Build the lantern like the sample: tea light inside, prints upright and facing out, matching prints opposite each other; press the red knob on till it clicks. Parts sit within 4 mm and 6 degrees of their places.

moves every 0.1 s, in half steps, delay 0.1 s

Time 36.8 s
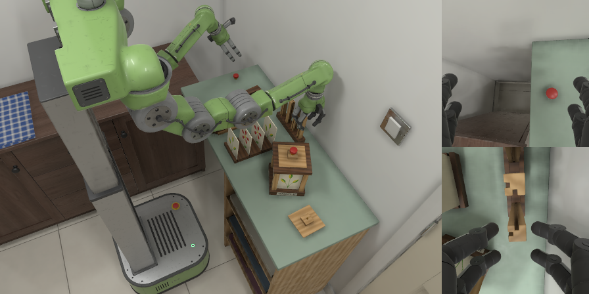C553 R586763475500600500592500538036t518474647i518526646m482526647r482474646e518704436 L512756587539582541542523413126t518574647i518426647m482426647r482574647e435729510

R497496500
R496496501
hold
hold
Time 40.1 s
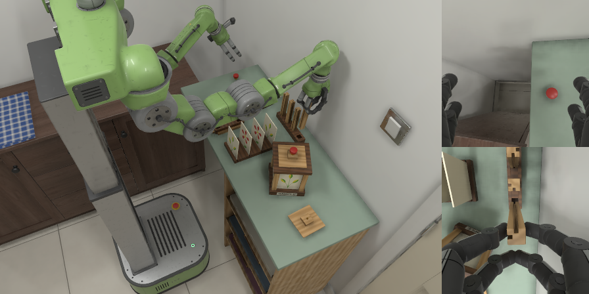C553 R586743475500600500591500540010t518488645i518515645m482504645r482495645e520695437 L512756587539582541542523413126t518574647i518426647m482426647r482574647e435729510

R496442498
R496444498
R496444498
R496444498e505454504 Le502502503
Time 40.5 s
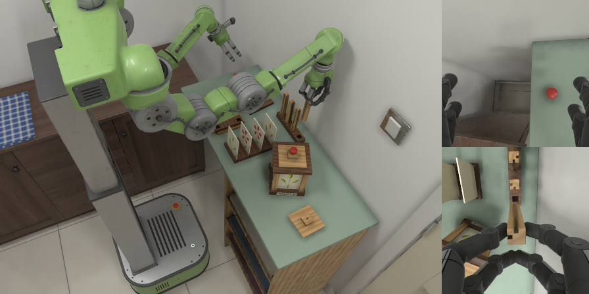C553 R586731475500600500591500540010t518488645i518515645m482504645r482495645e521688438 L512756587539582541542523413126t518574647i518426647m482426647r482574647e435729510

R485444507500496500500e496454505 Le504504502
R469448519500490500500
R444474538500476500500
R423502551500460500500
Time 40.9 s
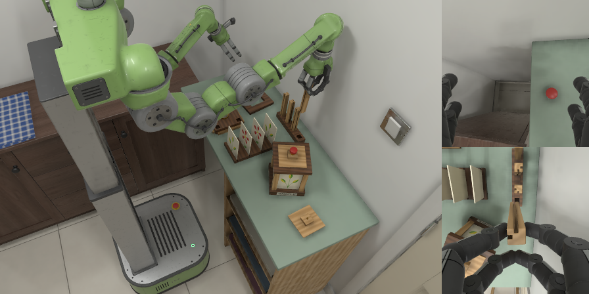C553 R583721478500600500589500545010t518488645i518515645m482504645r482495645e519680439 L512756587539582541542523413126t518574647i518426647m482426647r482574647e435730510

R412526560500448500500
R412534560500442500500
R415540557498442501500
R418540558498442501500
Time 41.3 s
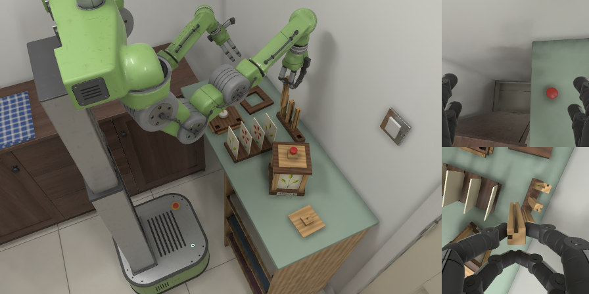C553 R565726491501600500567499574010t518488645i518515645m482504645r482495645e509685443 L512756587539582541542523413126t518574647i518426647m482426647r482574647e435730510

R418540558501440502500
R415540557501440502500
R415540557501442502500e457518520 Le501502502
R415538557501442502500
